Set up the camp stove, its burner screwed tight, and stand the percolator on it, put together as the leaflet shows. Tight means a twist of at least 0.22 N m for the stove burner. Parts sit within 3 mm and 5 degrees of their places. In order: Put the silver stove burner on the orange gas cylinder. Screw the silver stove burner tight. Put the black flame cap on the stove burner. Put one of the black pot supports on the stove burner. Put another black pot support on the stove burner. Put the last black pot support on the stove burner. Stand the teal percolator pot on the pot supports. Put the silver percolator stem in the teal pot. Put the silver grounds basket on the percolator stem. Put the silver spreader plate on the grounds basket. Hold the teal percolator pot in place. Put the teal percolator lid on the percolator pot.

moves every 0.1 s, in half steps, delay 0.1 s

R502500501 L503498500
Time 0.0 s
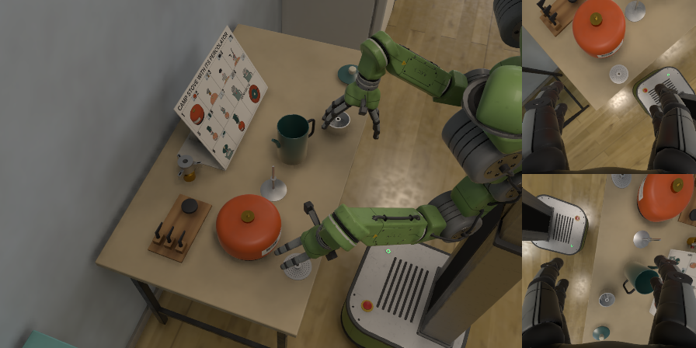C556 R556764471483598487402485514126t518426647i518574647m482574647r482426647e636734472 L521773381476593527588509546126t518574647i518426647m482426647r482574647e604744386

R498508526510500503500t500503501i500496501m500496501r500504501
R493520565528500506500t500507502i500489503m500489503r500511503
R490528618548500509500t500504500i500496500m500496500r500504500 L500500500
R493530665567498511500t500509502i500487503m500487503r500513503
R502514695585494507500t500498499i500503498m500503498r500497498 L502500501
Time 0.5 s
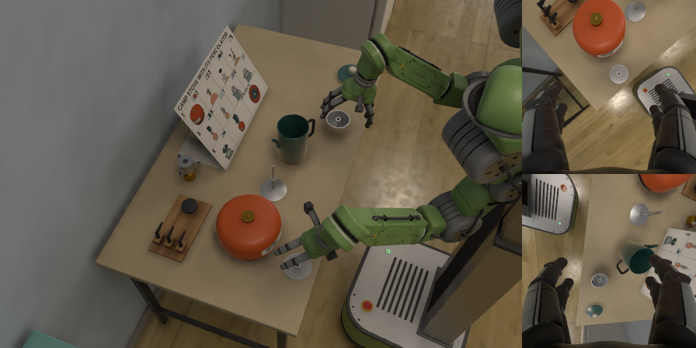C556 R554770495478596518403477507117t518433648i518565648m482565648r482435648e638737472 L521773381476593527588509546126t518574647i518426647m482426647r482574647e604744386

R510488708599490502500t500502499i500500498m500500498r500500498e530520493
R516456698605486497500t500500498e533514493
R518430672606480490500t500504499i500498499m500498499r500502499
R511410634605474481500t500505500i500496500m500496500r500504500
R502394600604470476500t500506500i500495500m500495500r500505500
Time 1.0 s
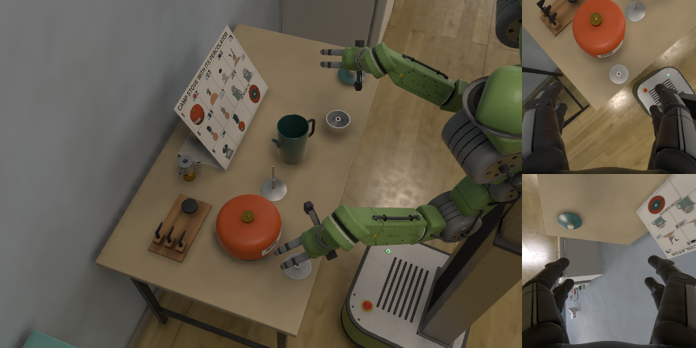C556 R556756545473549583404492473111t518437647i518563647m482563647r482437647e645742470 L522773381476593527588509546126t518574647i518426647m482426647r482574647e604744386

R488390562601466469500t500510500i500491500m500491500r500509500
R473390525598464464500t500503500i500493501m500493501r500507501
R456400489596460460500t500513501i500477501m500477501r500523501
R439416458593456453500t500499500i500498500m500498500r500502500
R428440430592454449500t500499499i500501499m500501499r500499499
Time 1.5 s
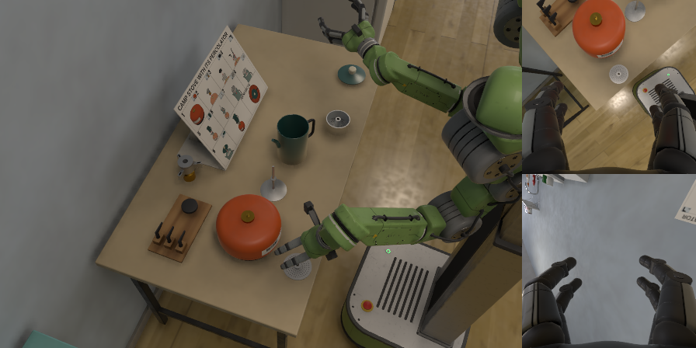C556 R546727549446486583426555462081t518449648i518546648m482546648r482454648e650745467 L522773381476593527588509546126t518574647i518426647m482426647r482574647e604744386

R420462407588452447500t500498499
R419490388586450443500t500506500i500490499m500490499r500511499
R422516378583450440500t500502500i500501500m500501500r500499500
R433536376580450438500i500503500m500503500r500497500
R449542378581452436500
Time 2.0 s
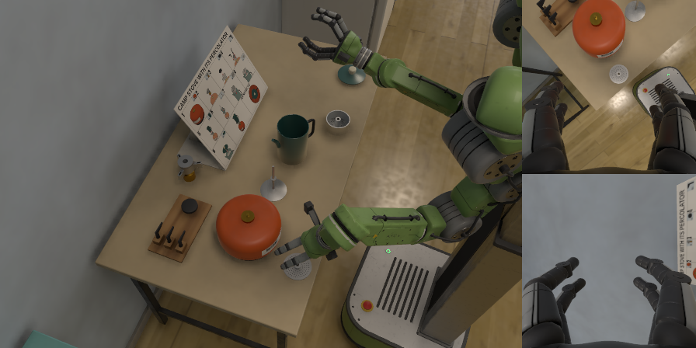C556 R525727520408479534479598502086t518448647i518550647m482550647r482450647e652751466 L522773381476593527588509546126t518574647i518426647m482426647r482574647e604744386

R471548390581454436500
R493558407580456435500
R517564435579460432500
R536564462579466432500
R552554492574474433500
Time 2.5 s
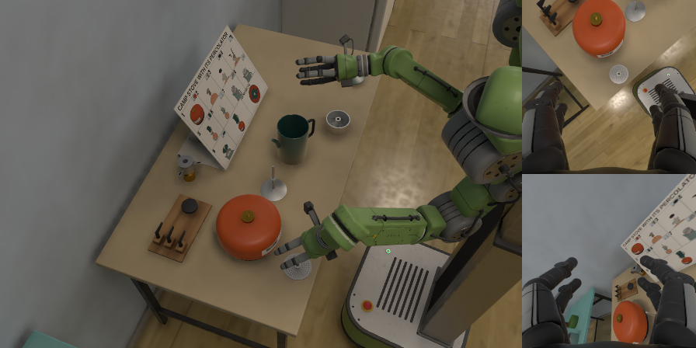C556 R523742499402522501518576563090t518447647i518553647m482553647r482447647e651751467 L522773381476593527588509546126t518574647i518426647m482426647r482574647e604744386

R562540514567480438500
R562524527554488448500
R553512530540494460500
R536502522524498475500
R517500511510498487500
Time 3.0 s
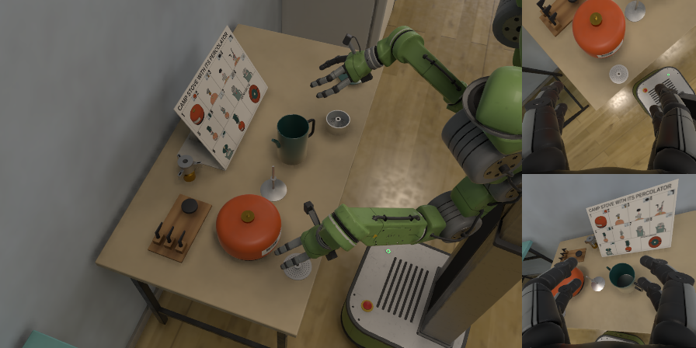C556 R538751504422562511531523592090t518447647i518553647m482553647r482447647e649748468 L522773381476593527588509546126t518574647i518426647m482426647r482574647e604744386

hold
hold
hold
hold
Re500498500 Le496508499
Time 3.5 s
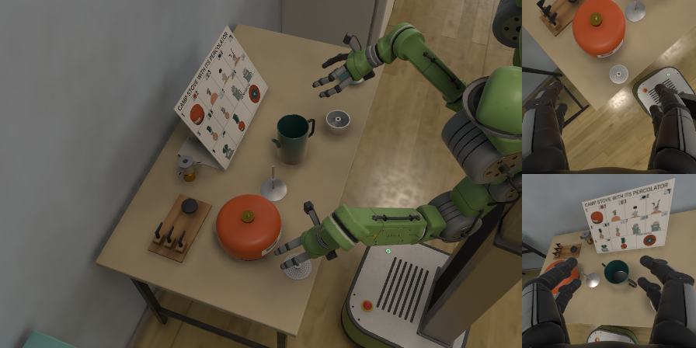C556 R539751504424563511531521593090t518447647i518553647m482553647r482447647e648748468 L521773381476593527588509546126t518574647i518426647m482426647r482574647e604744386

hold
hold
hold
hold
B503500501
B509502503
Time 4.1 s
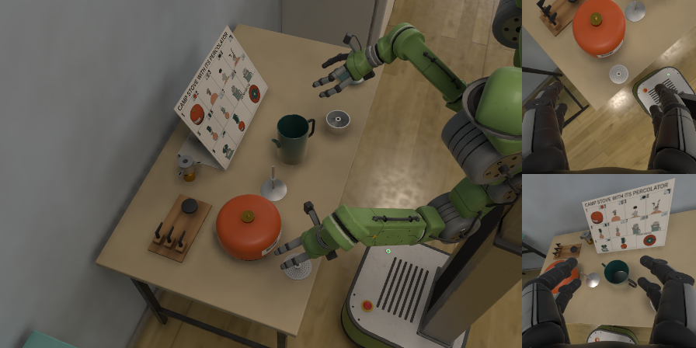C556 R539751504424563511531521593090t518447647i518553647m482553647r482447647e648747468 L521773381476593527588509546126t518574647i518426647m482426647r482574647e603745386

B518503507
B528505510
B537506514
B544508516
B550509519
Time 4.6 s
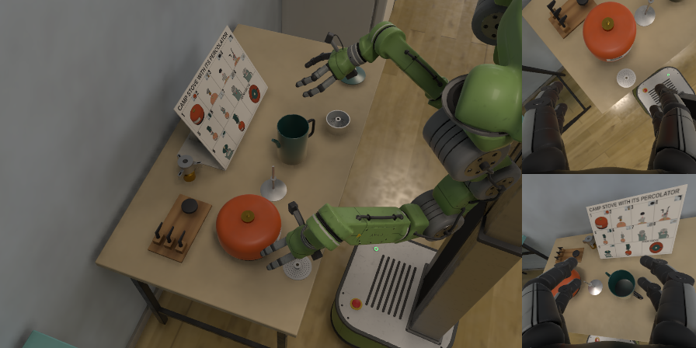C556 R520751504423563508527521594090t518447647i518553647m482553647r482447647e630747473 L508772381475593526586509549126t518574647i518426647m482426647r482574647e589745389

B554510520
B557510521
R501498498 B559511522
B560511522
B559510522
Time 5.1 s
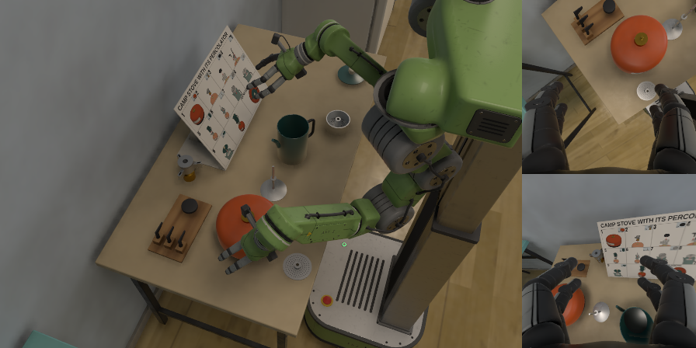C556 R487751503423563503521521595090t518447647i518553647m482553647r482447647e603747479 L484773379473593524583509556126t518574647i518426647m482426647r482574647e567745393

B556510521
B551509519
B545508517
B539507515
B531505512
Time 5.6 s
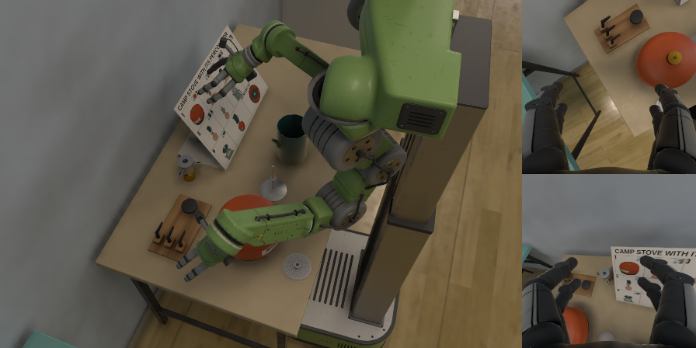C556 R452751499423564497513521597090t518447647i518553647m482553647r482447647e567747484 L458773375472593522578509562126t518574647i518426647m482426647r482574647e538745396

B522503508
B513502504
hold
hold
hold
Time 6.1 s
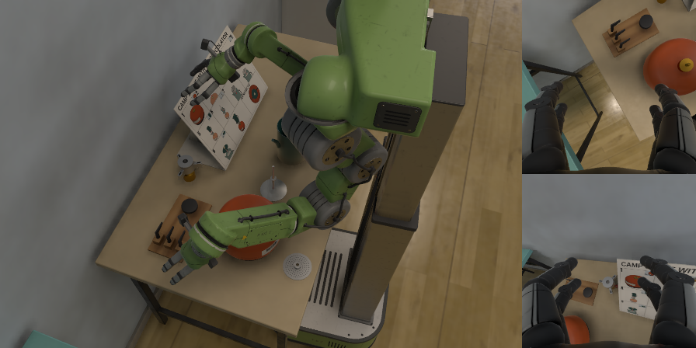C556 R444751498423564496512521597090t518447647i518553647m482553647r482447647e559747485 L452773374471593522577509563126t518574647i518426647m482426647r482574647e532745396

hold
hold
hold
hold
hold
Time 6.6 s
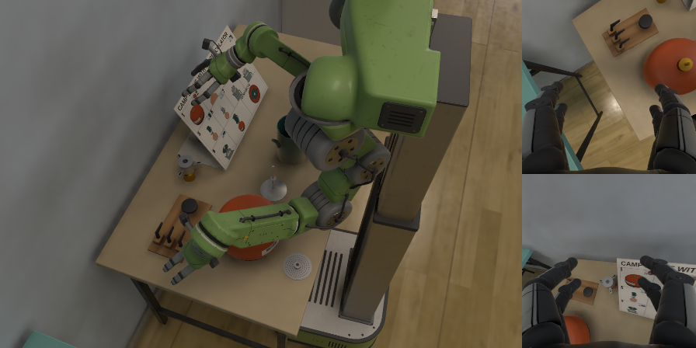C556 R444751498423563496512521597090t518447647i518553647m482553647r482447647e559747485 L452773374471593522577509563126t518574647i518426647m482426647r482574647e532745396

hold
R514512488506494495500t500501500i500499500m500499500r500501500
R525528477516488489500t500502500i500498500m500498500r500502500
R536544462522480484500t500505500i500496500m500496500r500504500
R542554454526474479500t500510500i500488500m500488500r500512500
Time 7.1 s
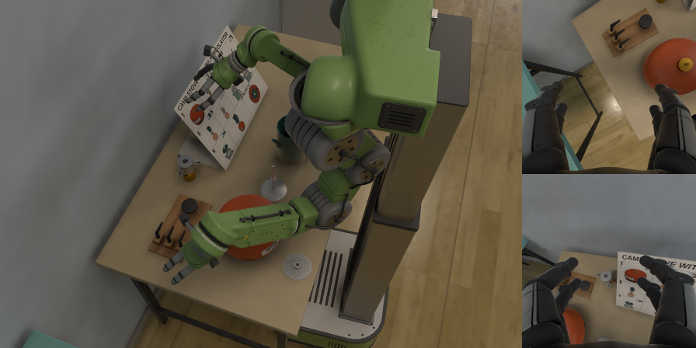C556 R449757494428569496505511599086t518449647i518551647m482551647r482449647e563747485 L453773374471593522577509563126t518574647i518426647m482426647r482574647e532745396

R541558446529470475500t500501500i500499500m500499500r500501500
R532556439531466473500t500507500i500487500m500487500r500513500
R508546430529462472500t500496500i500502500m500502500r500498500
R480534430527460471500t500501500i500495499m500495499r500505499
R453528437526458469500i500504500m500504500r500496500
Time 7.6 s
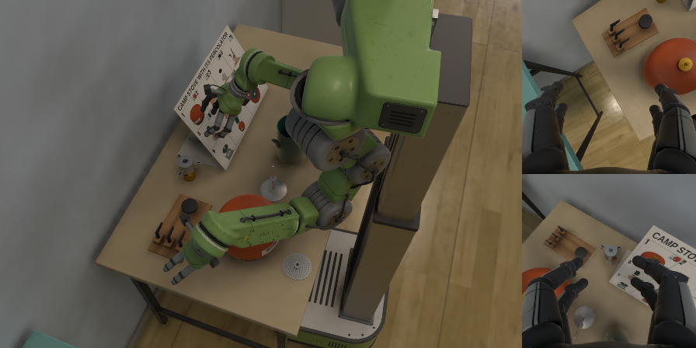C556 R455770479446584497477488596073t518454647i518543647m482543647r482457647e562747489 L453773374471593522577509563126t518574647i518426647m482426647r482574647e532745396

R436530452523456470500t500502500i500500499m500500499r500500499
R435544476520456470500t500502500i500501500m500501500r500499500
R444562500517456471500t500502500i500498500m500498500r500502500
R453574519513456472500t500503500i500495500m500495500r500505500
R458580529511458476500t500509499i500486499m500486499r500514499
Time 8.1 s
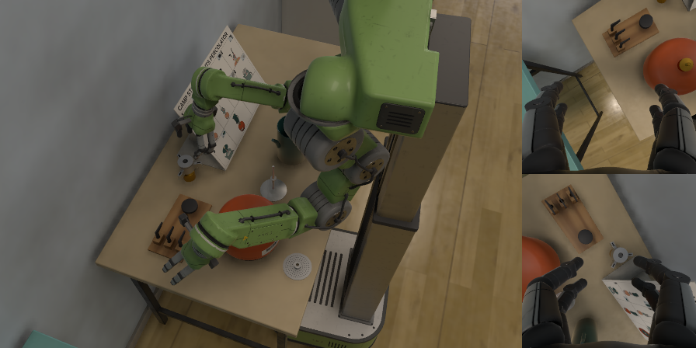C556 R439785472475597499433483572070t518457647i518542647m482542647r482458647e528745484 L452773374471593522577509563126t518574647i518426647m482426647r482574647e532745396

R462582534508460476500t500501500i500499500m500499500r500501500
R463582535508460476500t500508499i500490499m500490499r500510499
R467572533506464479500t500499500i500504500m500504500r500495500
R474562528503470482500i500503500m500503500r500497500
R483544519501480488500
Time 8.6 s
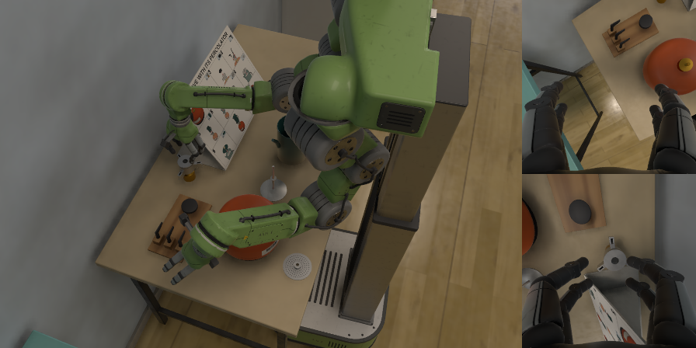C556 R430805480497600500410498544059t518462646i518536646m482536646r482463646e509741485 L453773374471593522577509563126t518574647i518426647m482426647r482574647e532745396

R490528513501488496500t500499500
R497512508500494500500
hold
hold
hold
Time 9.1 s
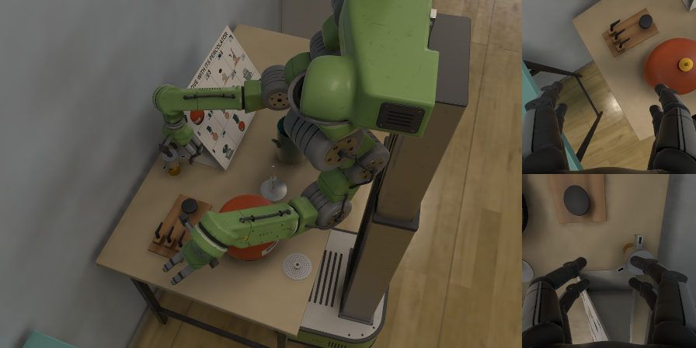C556 R428809482500600500408500539062t518461646i518539646m482539646r482461646e505740486 L453773374471593522577509563126t518574647i518426647m482426647r482574647e532745396

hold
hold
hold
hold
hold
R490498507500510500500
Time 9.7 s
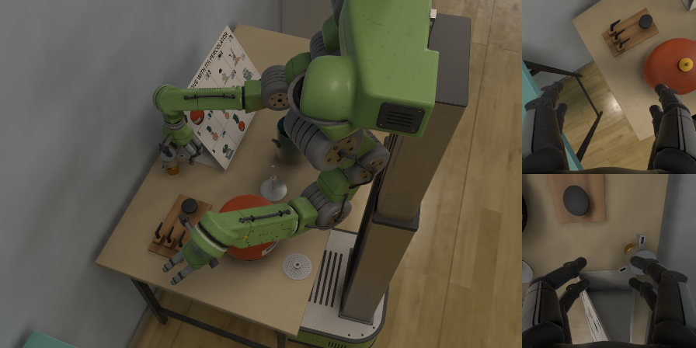C556 R428809482500600500408500539062t518461646i518539646m482539646r482461646e506740486 L453773374471593522577509563126t518574647i518426647m482426647r482574647e532745396

R474498515500520500500
R464496521500526500500
R461496521500528500500
R463496519500530500500
R463496519500528500500
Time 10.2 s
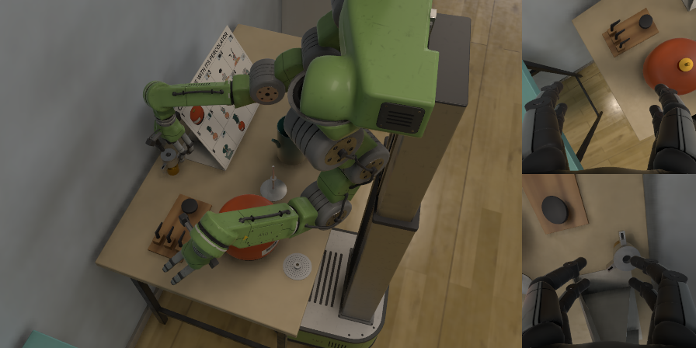C556 R419809486500600500419501559062t518461646i518539646m482539646r482461646e495733487 L452773374471593522577509563126t518574647i518426647m482426647r482574647e532745396

R469496517502524501500
R478496513502518501500
R490498507499510502500
hold
R503498500
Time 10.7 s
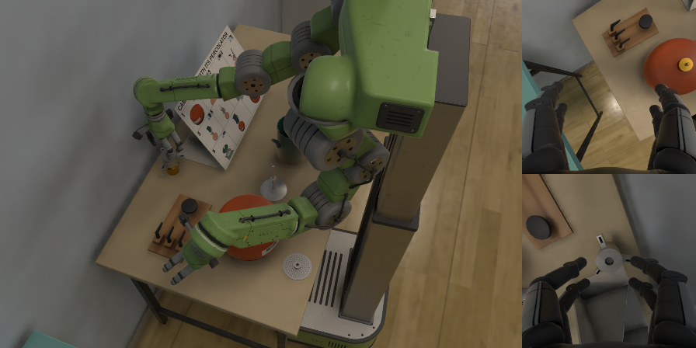C556 R414809489500600500428501570062t518461646i518539646m482539646r482461646e489728488 L453773374471593522577509563126t518574647i518426647m482426647r482574647e532745396

R503498500502500501500
hold
hold
Re497502500 L502500501
R502508501e497514500 L502508501e498510499
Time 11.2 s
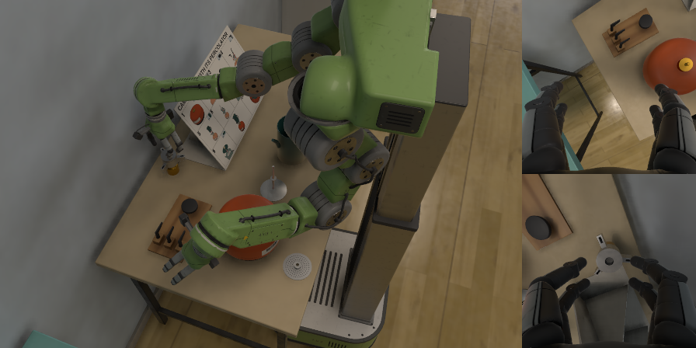C556 R414809489500600500428500570062t518461646i518539646m482539646r482461646e489729488 L453773374471593522577509563126t518574647i518426647m482426647r482574647e532746396

R503524500e497528500 L502524501e498524499
R503534500e497536500 L503534500e498536499
R502532501e497534500 L503534500e498536499
R502520501e497520500 L502520501e498522499
Re497506500 L502506501
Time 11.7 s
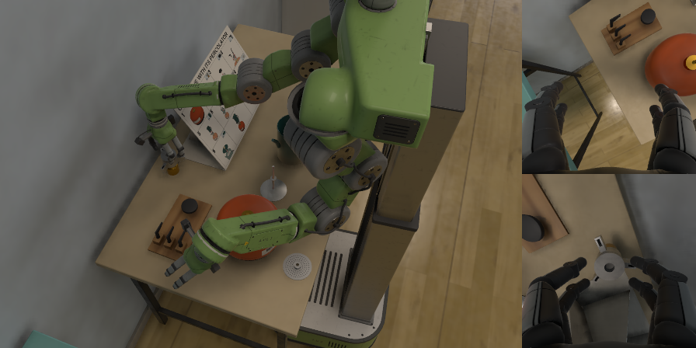C556 R413816489500600500428500570062t518461646i518539646m482539646r482461646e489737488 L453780374471593522577509563126t518574647i518426647m482426647r482574647e532753396

hold
hold
hold
hold
R502512501t500502500i500497500m500497500r500503500
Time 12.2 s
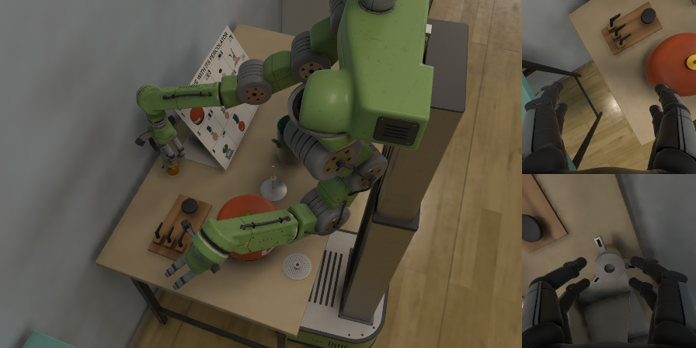C556 R414816489500600500428500570062t518461646i518539646m482539646r482461646e489737488 L453780374471593522577509563126t518574647i518426647m482426647r482574647e532753396

R500524500t500508500i500488499m500488499r500512499
R501524498t500505500i500495500m500495500r500505500
R503516500i500496500m500496500r500504500
Rt500501501i500502501m500502501r500498501
R502500501t500501500
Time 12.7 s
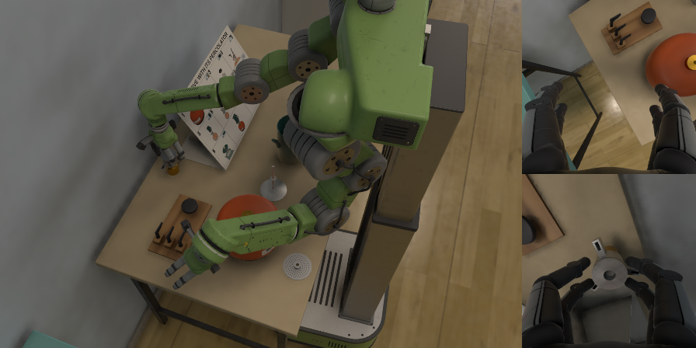C556 R414821489500600500428500570050t518466647i518532646m482532646r482468646e488736488 L453780374471593522577509563126t518574647i518426647m482426647r482574647e532753396

hold
Rt500503500i500497500m500497500r500503500
Rt500505500i500495500m500495500r500505500
Rt500505500i500495500m500495500r500505500
Rt500505500i500495500m500495500r500505500
Rt500505500i500495500m500495500r500506500
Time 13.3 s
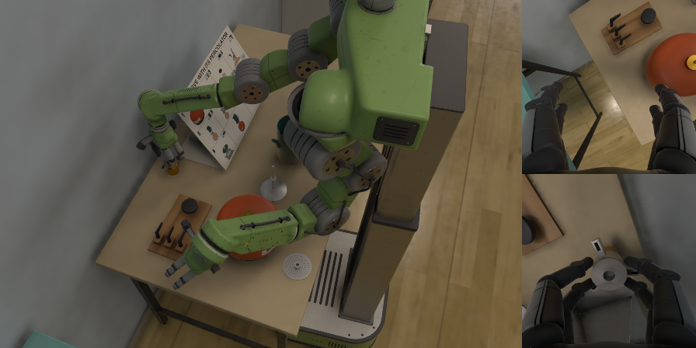C556 R413821489500600500428500570041t518472647i518529647m482529647r482471647e487736488 L453780374471593522577509563126t518574647i518426647m482426647r482574647e532753396

Rt500501500i500498500m500498500r500502500
Rt500511497i500484495m500483495r500516495
Rt500521491i500469487m500469487r500530487
Rt500526489i500464483m500463483r500536483
Rt500523490i500468486m500466485r500534484
